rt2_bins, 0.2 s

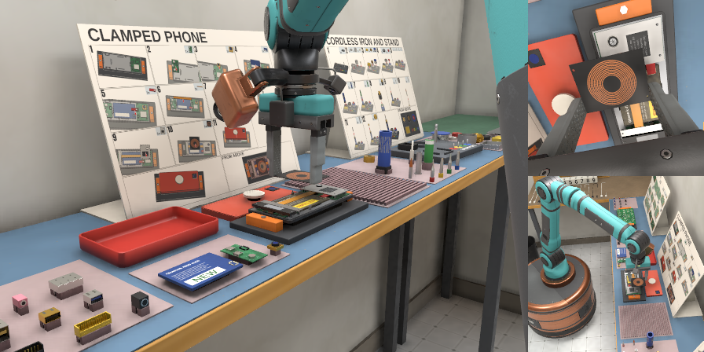R 502 -591 66, 0 1 -100, -98 20 0, 69. Camera 179 99 248, 47 -85 -24, -88 -48 -1

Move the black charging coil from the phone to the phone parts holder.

0 143 93 127 128 128 128 109
